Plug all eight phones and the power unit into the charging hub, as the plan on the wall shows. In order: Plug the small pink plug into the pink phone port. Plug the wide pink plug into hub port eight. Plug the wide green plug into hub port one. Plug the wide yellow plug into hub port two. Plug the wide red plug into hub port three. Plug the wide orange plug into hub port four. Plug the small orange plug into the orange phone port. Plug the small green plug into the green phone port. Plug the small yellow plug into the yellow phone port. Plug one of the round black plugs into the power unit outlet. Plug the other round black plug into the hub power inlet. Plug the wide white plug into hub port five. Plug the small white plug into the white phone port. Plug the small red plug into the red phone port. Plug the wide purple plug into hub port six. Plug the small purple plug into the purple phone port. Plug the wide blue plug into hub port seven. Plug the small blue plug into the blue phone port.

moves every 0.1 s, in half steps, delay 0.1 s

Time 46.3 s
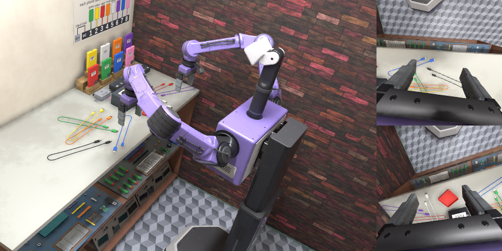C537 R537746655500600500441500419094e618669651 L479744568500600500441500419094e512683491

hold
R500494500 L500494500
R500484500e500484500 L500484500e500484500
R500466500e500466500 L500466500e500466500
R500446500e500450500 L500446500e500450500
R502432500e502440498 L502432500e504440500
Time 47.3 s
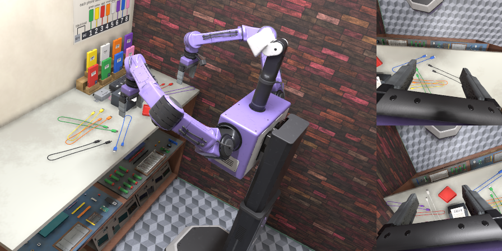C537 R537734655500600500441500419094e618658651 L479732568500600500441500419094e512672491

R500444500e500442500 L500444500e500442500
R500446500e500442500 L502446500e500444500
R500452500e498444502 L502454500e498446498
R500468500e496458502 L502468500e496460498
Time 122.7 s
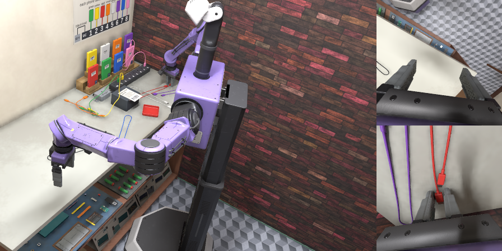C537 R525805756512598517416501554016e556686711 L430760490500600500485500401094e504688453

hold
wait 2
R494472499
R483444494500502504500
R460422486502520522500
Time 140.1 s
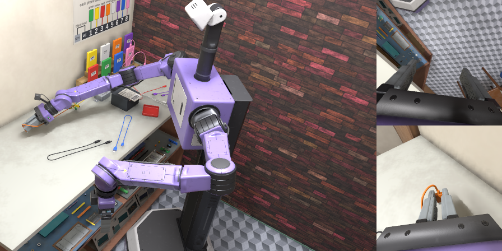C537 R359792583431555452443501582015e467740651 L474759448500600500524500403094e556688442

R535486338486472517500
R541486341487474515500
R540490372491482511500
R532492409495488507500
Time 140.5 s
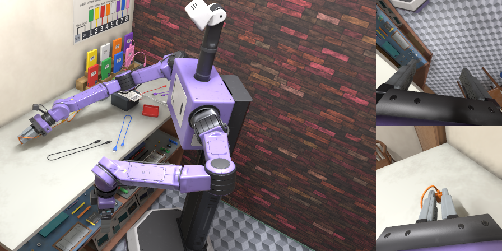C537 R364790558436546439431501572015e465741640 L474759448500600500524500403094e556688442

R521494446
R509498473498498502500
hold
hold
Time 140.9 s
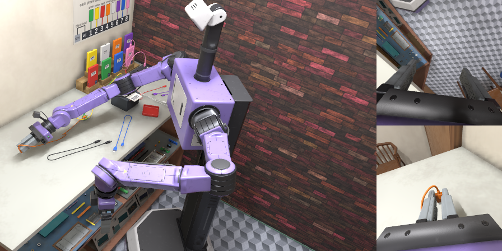C537 R368789546438542434427500569015e465742634 L474760447500600500524500403094e556688442

hold
hold
hold
hold
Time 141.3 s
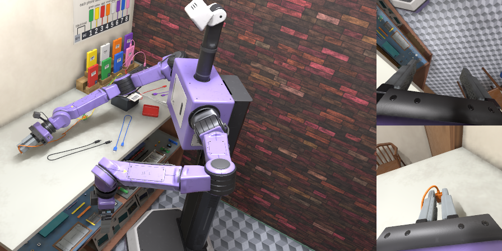C537 R368789546438542434427500569015e465742634 L474760447500600500524500403094e556688442

R509496489
R520492476
R538486452
R554478433500500498500e530540477
R574470413503498486500
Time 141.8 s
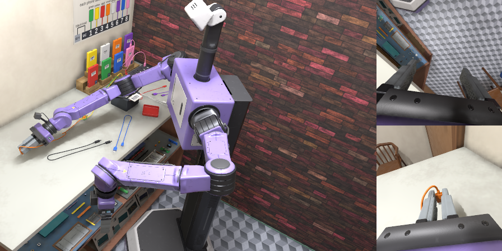C537 R371788543438542434427500569015e466744634 L474760448500600500524500403094e556688442

R591462405505498471500
R608458405508498453500
R620458414510496439500
R630454429515498428500
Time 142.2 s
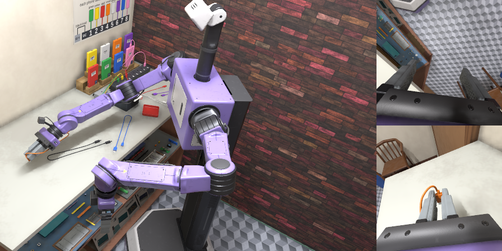C537 R384783529444550434427508568015e469747629 L474760447500600500524500403094e556688442

R637450443517500422500
R641442461521504420500e469446469
R641432481523508420500e471446471
R633416503525514421500
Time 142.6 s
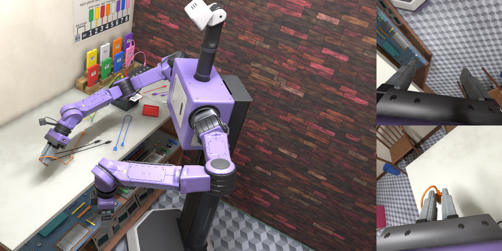C537 R404776519468572439435530570015e464741625 L474760448500600500524500403094e556688442

R619398527525520425500
R601384551526528431500
R581374573526534437500
R565372590527538445500
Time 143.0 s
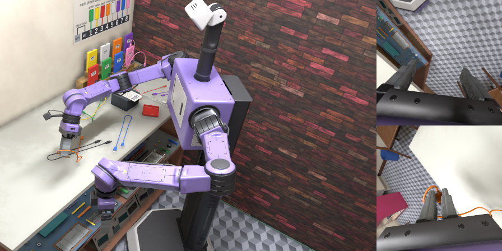C537 R423761522494587451457542580015e460732624 L474760447500600500524500403094e556688442

R550372606528540453500
R539378619526544459500
R531386632527546465500
R524398642527548469500
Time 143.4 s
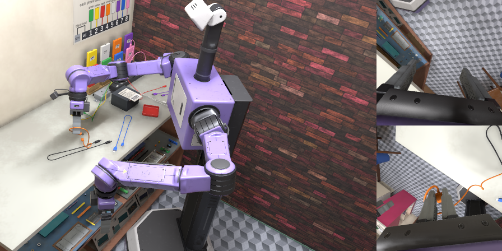C537 R432742536508592463487538591015e455721630 L474760447500600500524500403094e556688442

R518410651528550475500
R515426659528552479500e507448600
R512440666529554483500
R510456670529556489500e529450620
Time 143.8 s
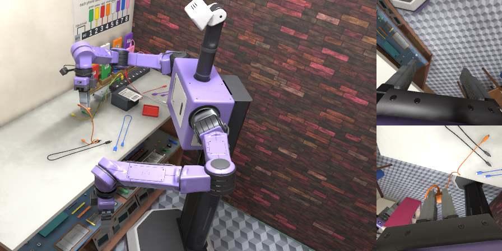C537 R435727559512595473517525595015e454711645 L474760447500600500524500403094e556688442

R508466674527556493500e542450627
R507480676528556497500e554452629
R509492678526554500500e571456630
R509506678526552504500
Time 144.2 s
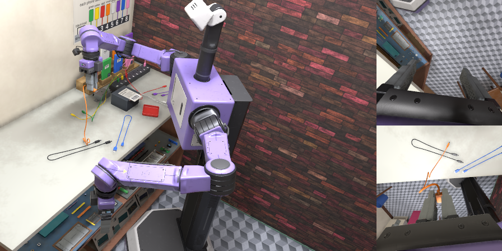C537 R436721585509598483546511588015e460705664 L474760447500600500524500403094e556688442

R511516678525550506500
R511526676525548508500
R512534674523546510500
R514542671521544512500
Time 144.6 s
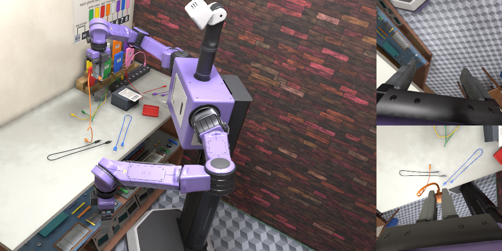C537 R437723612503600494569502573015e473701683 L474760448500600500524500403094e556687442

R516550671519540512500
R518556669515530509500
R518560667511520507500
R520564665
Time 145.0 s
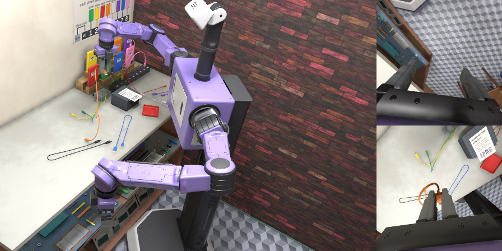C537 R439730638496600504583500556015e492700697 L474760448500600500524500403094e556687442

R519566659
R517558635
R514546605
R510528565
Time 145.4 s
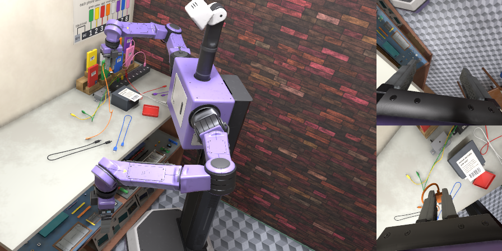C537 R441740663495600507585500552015e514698704 L474759448500600500524500403094e556687442

hold
hold
R500500502
hold
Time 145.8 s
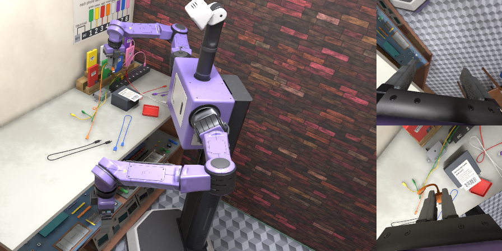C537 R442744671495600507585501552015e520698705 L474760448500600500524500403094e556687442

hold
hold
hold
hold
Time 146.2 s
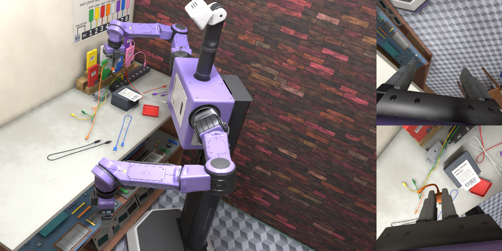C537 R442744671495600507585500552015e520698705 L474760448500600500524500403094e556687442

hold
hold
hold
hold
